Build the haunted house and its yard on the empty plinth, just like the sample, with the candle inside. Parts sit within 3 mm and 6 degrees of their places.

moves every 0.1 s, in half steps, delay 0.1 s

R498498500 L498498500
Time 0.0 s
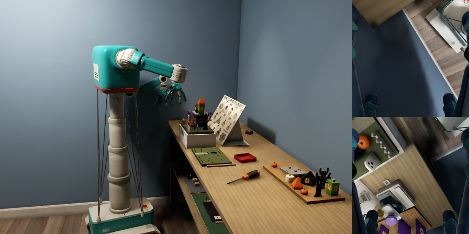C514 R502602784500600499460501592126t500427623i572500623m500572623r428500623e507549712 L477628884501600500540499408126t500573623i573500623m500427623r427500623e408599875

E490500
E464501
E431503
E404504
E392504
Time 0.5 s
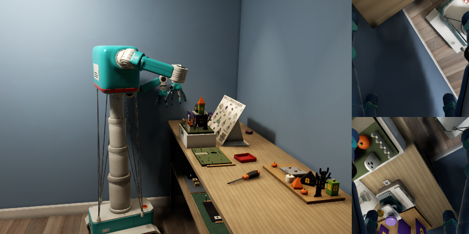C514 R502602784500600499460501592126t500427623i572500623m500572623r428500623e507549712 L477628884501600499540499408126t500573623i573500623m500427623r427500623e408599875

E402503
E430502
hold
hold
hold
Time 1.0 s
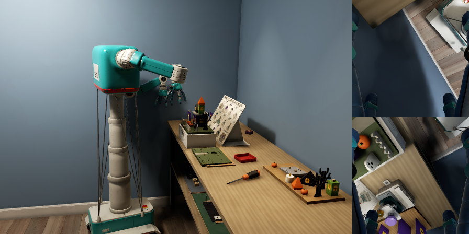C514 R502602784500600499460501592126t500427623i572500623m500572623r428500623e507549712 L476628884501600500540499408126t500573623i573500623m500427623r427500623e408599875

hold
hold
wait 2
B500500497
B499500488
B498500474
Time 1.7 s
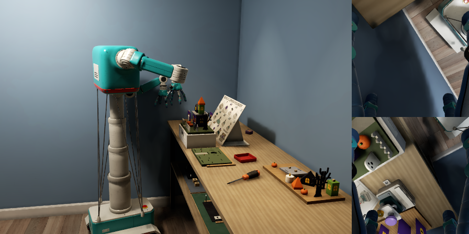C514 R502602784500600499461501592126t500427623i572500623m500572623r428500623e507549712 L477628884501600499540499408126t500573623i573500623m500427623r427500623e408599875

R497496497 L498496496 B497499461
R496496495 B496498451
B496497441
L502498499 B495496432
R502498499 B495494426
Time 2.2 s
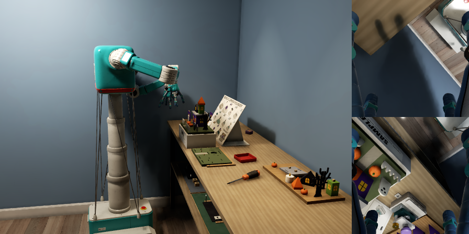C514 R497602767500600499476501597126t500427623i572500623m500572623r428500623e492549698 L488628870501600499524499403126t500573623i573500623m500427623r427500623e418599874

B495492422
R499498498 B494490420
L502498499 B494487420
B494485420
B495483427
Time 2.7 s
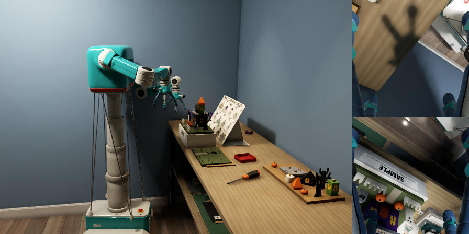C514 R483602744500600499503501600126t500427623i572500623m500572623r428500623e461549678 L503628845500600499497499400126t500573623i573500623m500427623r427500623e436599867

B496481431
B498479439
B499477451
B500475462
R502498501 L499498502 B502474475
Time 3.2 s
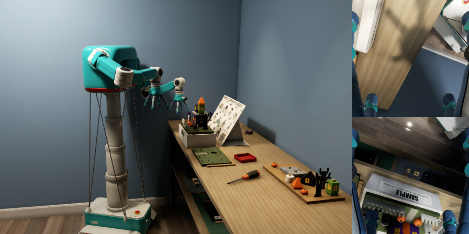C514 R470602729500600500522500598126t500427623i572500623m500572623r428500623e434549669 L509628825500600499478499402126t500573623i573500623m500427623r427500623e448599859

L499498502
L499498502
R499496502
hold
hold
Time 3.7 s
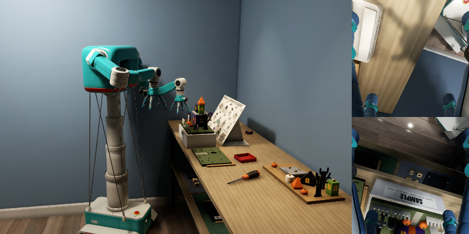C514 R469602727500600500525501597126t500427623i572500623m500572623r428500623e428549668 L510628822500600499475499403126t500573623i573500623m500427623r427500623e451599857

hold
B500500500
R497496501 L497496501
Re499504497 L494492499e518502524
Re503510499 Le534504549
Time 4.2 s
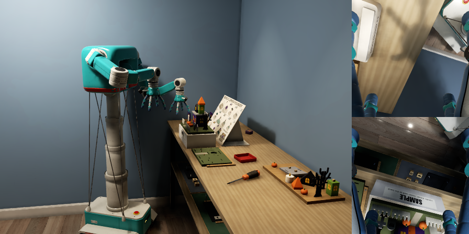C514 R467602727500600500526500597126t500427623i572500623m500572623r428500623e427549668 L509628821500600499474499403126t500573623i573500623m500427623r427500623e450599857

R506498501e505512498 L505500503e544504557
Re505514498 L501498503e543502554
Re505516499 Le544502548
R491494500e504518498 L496494500e543504538
R496496500e504520498 L500496500e541506533
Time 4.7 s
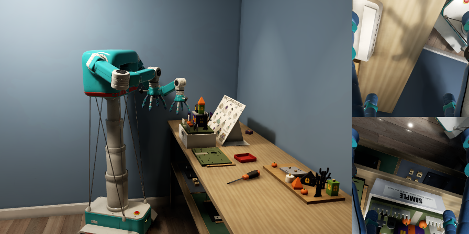C514 R468602727500600500525500597126t500427623i572500623m500572623r428500623e429552668 L510628822501600499475499403126t500573623i573500623m500427623r427500623e461600871

Re505520499 Le539504529
Re505518499 Le536502525
Re505516499 L498496499e530504520
R496498500e504516500 L498498499e526504515
Re503516499 Le521504512
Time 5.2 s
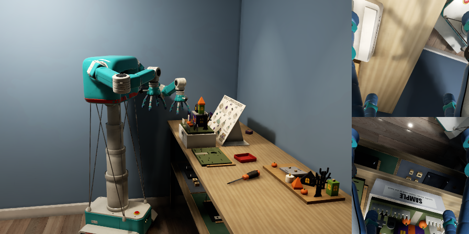C514 R469602727500600500525500597126t500427623i572500623m500572623r428500623e430557667 L510628821500600499475499403126t500573623i573500623m500427623r427500623e472601878

Re504512500 Le516504509
L497498501
Re502506501 Le507502504
hold
hold
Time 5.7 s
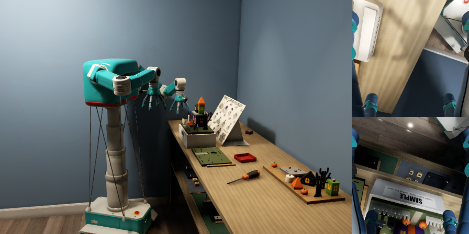C514 R468602727500600500525500597126t500427623i572500623m500572623r428500623e431560667 L510628822500600499475499403126t500573623i573500623m500427623r427500623e476602880

hold
hold
hold
E510500
E531500
E559500
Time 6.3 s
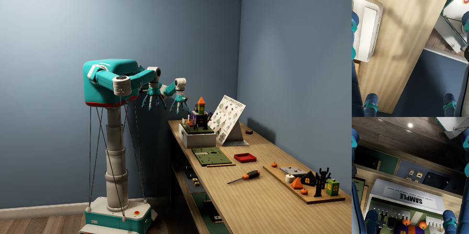C514 R469602727500600500525501597126t500427623i572500623m500572623r428500623e431560667 L510628821500600499475499403126t500573623i573500623m500427623r427500623e476602880

E588500
E615500
E637500
R498498501 E654500
E664500
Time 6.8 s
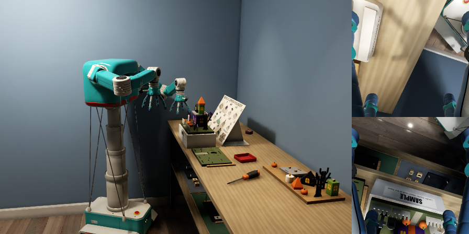C514 R469602727500600500525501597126t500427623i572500623m500572623r428500623e431560667 L510628821500600499475499403126t500573623i573500623m500427623r427500623e476602880

E667500
E663500
E652500
E636500
E613500
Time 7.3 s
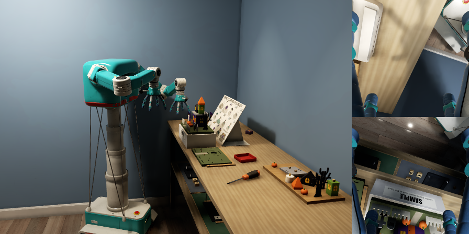C514 R469602727500600500525501597126t500427623i572500623m500572623r428500623e431560667 L510628821500600499475499403126t500573623i573500623m500427623r427500623e476602880

E586500
E555500
hold
hold
hold
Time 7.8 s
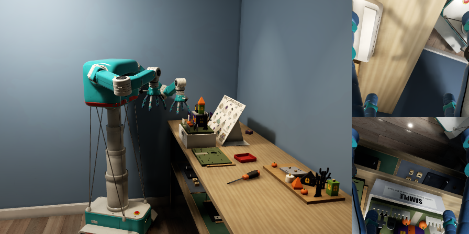C514 R469602727500600500525501597126t500427623i572500623m500572623r428500623e431560667 L510628821500600499475499403126t500573623i573500623m500427623r427500623e476602880

hold
hold
hold
R497494497 L499494501t500499500i499500500m500501500r501500500
R496480484500506500500 L496474501t500491500i491500500m500509500r509500500e514480508
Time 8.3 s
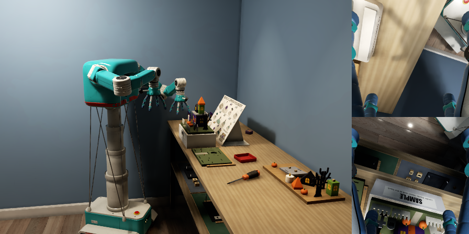C514 R469602727500600500525501597126t500427623i572500623m500572623r428500623e431560667 L510628821500600499474499403126t500573623i573500623m500427623r427500623e476602880

R494462466500512500500 L493450499t500488500i488500500m500512500r512500500e528456517
R489442443500518500500e456440465 L490422499t500489500i489500500m500511500r511500500e542432520
R486426426501524499500e441426460 L489400497t500492500i489500500m500511500r511500500e549412518
R486420421501528499500e436438465 L486386497t500494500i489500500m500511500r511500500e550398516
R489424426500526500500 L484382496t500495500i489500500m500511500r511500500e542396508
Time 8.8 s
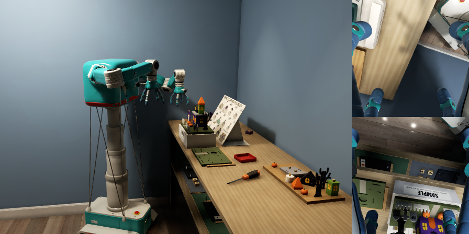C514 R466588713500600500541500591126t500427623i572500623m500572623r428500623e422549660 L508610821501600499474499403103t500558624i558500624m500442624r442500624e484588884

R490440442500520500500 L486388497500498500500t500495500i489500500m500511500r511500500e534400506
R493458462500514500500 L489398497t500494500i489500500m500511500r511500500e525408503
R494476480 L490418499t500492500i489500500m500511500r511500500e516424504
R497490494 L493444499t500492500i488500500m500512500r512500500e508442503
L496472501t500491500i488500500m500512500r512500500e503468506
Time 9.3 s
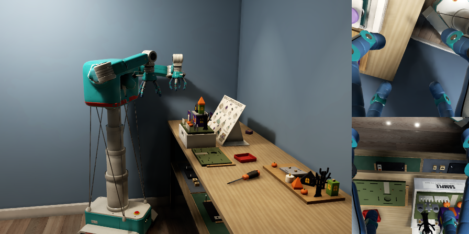C514 R465577702500600500553500585126t500427623i572500623m500572623r428500623e412541656 L505584820501600499475499403078t500549624i542500624m500458624r458500624e493562886

L499490501t500492500i488500500m500512500r512500500
Lt500489500i487500500m500513500r513500500
Lt500488500i487500500m500513500r513500500
Lt500487499i494500499m500506499r506500499
Lt500487499i494500499m500506499r506500499
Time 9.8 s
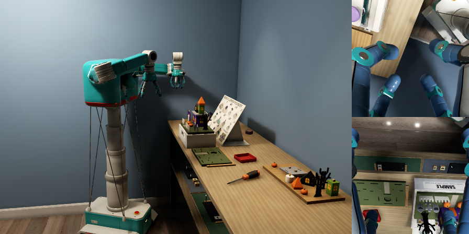C514 R465577702500600500553500585126t500427623i572500623m500572623r428500623e412541656 L505582820501600499475499403045t500534624i524500624m500476624r476500624e493558886

Li497500499m500503499r503500499
Lt500498499i492500498m500508498r508500498
Lt500498500i498500500m500502500r502500500
Lt500499500i499500500m500501500r501500500
R497496500 L497496500t500495499i496500498m500504498r504500498
